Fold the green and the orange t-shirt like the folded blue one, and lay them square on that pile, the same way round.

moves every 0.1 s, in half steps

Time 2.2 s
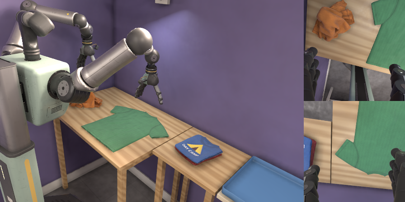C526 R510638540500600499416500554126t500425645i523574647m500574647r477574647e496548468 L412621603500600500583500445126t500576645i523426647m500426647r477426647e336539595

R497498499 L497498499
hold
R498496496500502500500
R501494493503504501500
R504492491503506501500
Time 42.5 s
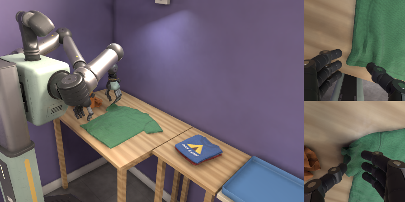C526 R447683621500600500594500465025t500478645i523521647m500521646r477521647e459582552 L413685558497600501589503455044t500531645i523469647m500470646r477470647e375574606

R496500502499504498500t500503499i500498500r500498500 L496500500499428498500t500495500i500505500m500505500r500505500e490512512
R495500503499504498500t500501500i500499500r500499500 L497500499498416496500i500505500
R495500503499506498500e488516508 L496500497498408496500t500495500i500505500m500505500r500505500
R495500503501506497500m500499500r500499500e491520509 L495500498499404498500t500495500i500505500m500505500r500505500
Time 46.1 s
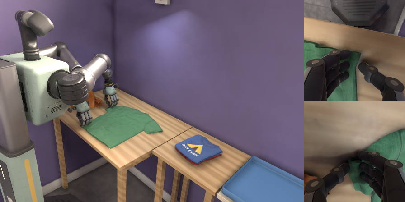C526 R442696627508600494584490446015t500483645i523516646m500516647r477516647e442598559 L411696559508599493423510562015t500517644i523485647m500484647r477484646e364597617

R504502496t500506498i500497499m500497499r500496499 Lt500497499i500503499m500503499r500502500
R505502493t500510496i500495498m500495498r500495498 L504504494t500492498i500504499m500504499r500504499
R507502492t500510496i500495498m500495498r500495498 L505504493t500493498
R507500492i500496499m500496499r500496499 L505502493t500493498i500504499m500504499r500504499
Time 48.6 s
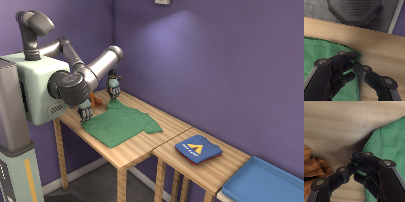C526 R446678624498600501581502442000t500494642i523505645m500512647r477505644e459585553 L413688557502600499422502563000t500506643i523497644m500490647r477495645e372589612

R521456480509504509500r500499500 L504484491504500504500i500501500m500508497r500501499e518464482
R528454475510506511500 L506484490505500506500e524470477
R531456473510506511500i500499500 L508484489505500506500t500494497e524470477
R533458472510504511500t500506498 L510486488504500504500e521470476
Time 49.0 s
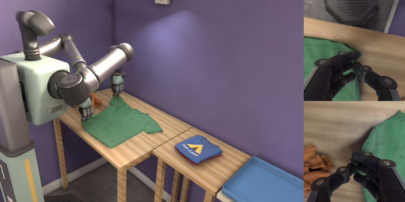C526 R453669619491599509579513440000t500494643i523504645m500512647r477504644e474578543 L415684555498600502422497563000t500506643i523498644m500489647r477496644e377581607

R529462474507504510500 L508488489503500505500e518472478
R526466476506504508500m500492497 L504488491503500505500e516476479
R516476483505502506500m500491497r500499500 L504492494e511484486
R512484487504502504500i500499499 L503496496e506494490
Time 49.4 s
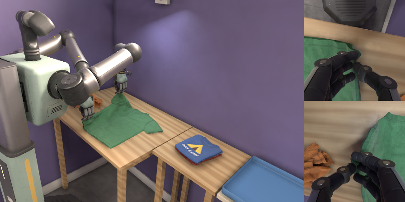C526 R458662615486598514576520439000t500494643i523504645m500512647r477503644e484576534 L416683554495600504422493563000t500506643i523498644m500489647r477496644e381576602

Rt500506497 L499498498e501500497
Ri500499500 L497498499e500504500
R497498499 Le499506503
hold
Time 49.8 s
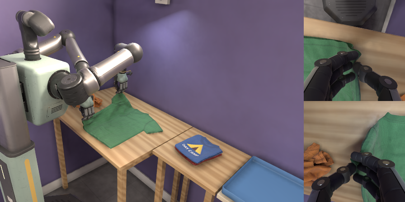C526 R458662615485598515576521439000t500494643i523503645m500512647r477503644e486575533 L416683554495600504422493563000t500506643i523498644m500489647r477496644e381576602

hold
hold
hold
R501500497501500502500 L499500498503500501500
R505504493504502503500 L500502496
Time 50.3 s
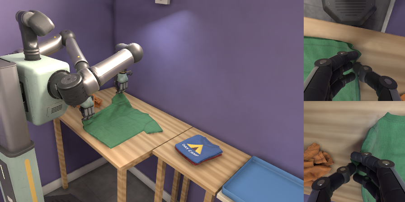C526 R459662615484598515576522439000t500494643i523503645m500512647r477503644e486576533 L416683554494600505422492563000t500506643i523498644m500489647r477496644e382576602

R512508487504504504500 L504504494502500504500
R517510485507504505500 L505506493502500504500
R520512481508504507500 L506508490504500503500
R521514479508506507500 L506510490504500504500
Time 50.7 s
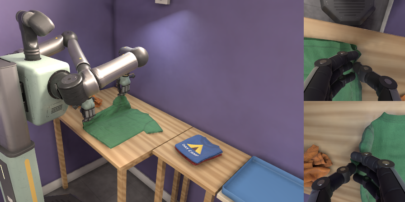C526 R463665612481596521573528437000t500494643i523503645m500512647r477503644e493578527 L418684552492599507423489563000t500506643i523498644m500489647r477496644e385577599

R521516479508506507500 L504510491504500504500
R521518480511506508500 L505508493504500504500
R521518480511506508500 L507508492504500503500
R521518480508506507500 L506508490504500503500
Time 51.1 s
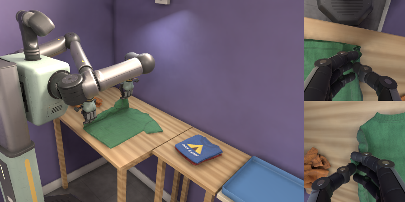C526 R468669608477593529568537436000t500494643i523503645m500512647r477503644e501583518 L419687551488599509423485562000t500506643i523498644m500489647r477496644e390579595

R521520480508506507500 L506508490504500503500
R521524479508506507500 L507506492504500503500
R522524478511508508500 L507506492502500504500
R522526478511508508500 L507508492502500504500
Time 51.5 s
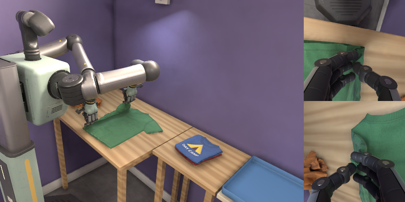C526 R474675603473589536562545436000t500494643i523503645m500512647r477503644e507589508 L421688549486598511423482562000t500506643i523498644m500489647r477496644e394580591

R521526479508506507500 L507508492504500503500
R521526479508506507500 L507508492504500503500
R522528478507508505500 L505508493504500503500
R524530477507508505500 L507508492504500503500
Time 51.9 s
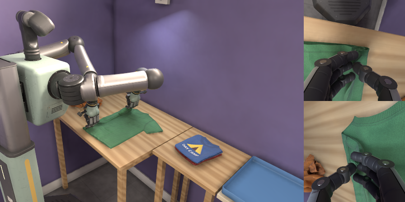C526 R479681599471586542556551435000t500494643i523503645m500512647r477503644e512595499 L423691547483598514424478561000t500506643i523498644m500489647r477496644e398582587

R524532477507508505500 L506508490502500504500
R525534474507508505500 L508510489502500504500
R523532475507508505500 L507510492
R521528479505508506500 L505508493503500501500
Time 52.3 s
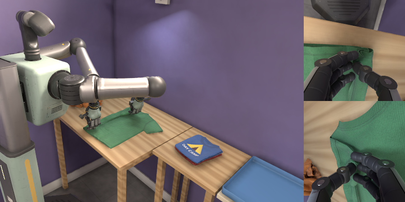C526 R485688594470582549550557435000t500494643i523503645m500512647r477503644e514601490 L426693545481597515425476561000t500506643i523498644m500489647r477496644e401584584

R514520484504506504500 L504506494503500501500
R511512490 L503502496
L499500498
R499500498 L497500499500500500500
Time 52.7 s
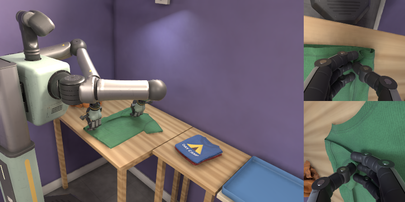C526 R487691592470581550548559435000t500494643i523503645m500512647r477503644e515604486 L426694545480597516425474561000t500506643i523498644m500489647r477496644e402585582

hold
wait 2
L498498501
R496498502
hold
